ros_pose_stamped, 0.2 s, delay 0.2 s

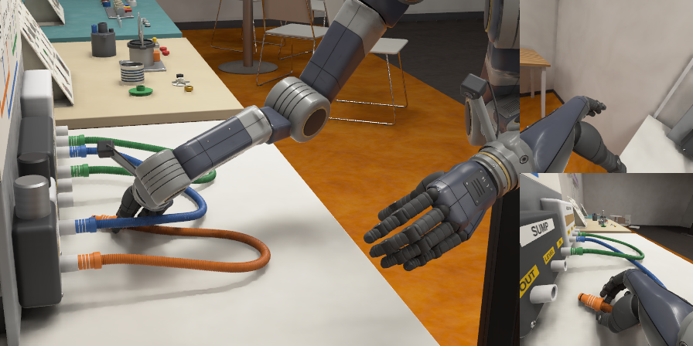R 585 -223 18, 46 -36 -81, -45 -88 14, 20, tips 14 27 125, 24 66 126, 7 57 127, -10 41 66, -22 39 59. L 310 314 208, 76 -33 -55, -47 -87 -13, 96, tips 15 12 123, 21 -106 124, 4 -106 125, -13 -107 122, -28 -104 102. Base. Camera 673 1168 609, -23 -91 -34, -97 24 0
right_pose: {position: {x: 0.5850, y: -0.2229, z: 0.0185}, orientation: {x: 0.929, y: -0.201, z: 0.279, w: 0.135}}
right_gripper: {position: 0.0199}
right_thumb: {thumb_x: 0.0144, thumb_y: 0.0267, thumb_z: 0.1248}
right_index: {index_x: 0.0237, index_y: 0.0659, index_z: 0.1257}
right_middle: {middle_x: 0.0073, middle_y: 0.0574, middle_z: 0.1269}
right_ring: {ring_x: -0.0099, ring_y: 0.0405, ring_z: 0.0660}
right_little: {little_x: -0.0217, little_y: 0.0394, little_z: 0.0592}
left_pose: {position: {x: 0.3104, y: 0.3141, z: 0.2078}, orientation: {x: 0.847, y: -0.245, z: 0.468, w: 0.058}}
left_gripper: {position: 0.0960}
left_thumb: {thumb_x: 0.0150, thumb_y: 0.0120, thumb_z: 0.1231}
left_index: {index_x: 0.0211, index_y: -0.1056, index_z: 0.1242}
left_middle: {middle_x: 0.0040, middle_y: -0.1062, middle_z: 0.1253}
left_ring: {ring_x: -0.0126, ring_y: -0.1069, ring_z: 0.1215}
left_little: {little_x: -0.0282, little_y: -0.1044, little_z: 0.1022}
base: {forward: 0.0000, left: 0.0000, turn_left: 0.000}

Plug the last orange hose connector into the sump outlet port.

right_pose: {position: {x: 0.5853, y: -0.2222, z: 0.0152}, orientation: {x: 0.930, y: -0.201, z: 0.277, w: 0.132}}
right_gripper: {position: 0.0033}
right_thumb: {thumb_x: 0.0161, thumb_y: 0.0381, thumb_z: 0.1220}
right_index: {index_x: 0.0227, index_y: 0.0598, index_z: 0.1237}
right_middle: {middle_x: 0.0062, middle_y: 0.0468, middle_z: 0.1229}
right_ring: {ring_x: -0.0099, ring_y: 0.0406, ring_z: 0.0662}
right_little: {little_x: -0.0207, little_y: 0.0394, little_z: 0.0587}
left_pose: {position: {x: 0.3110, y: 0.3141, z: 0.2077}, orientation: {x: 0.847, y: -0.245, z: 0.468, w: 0.058}}
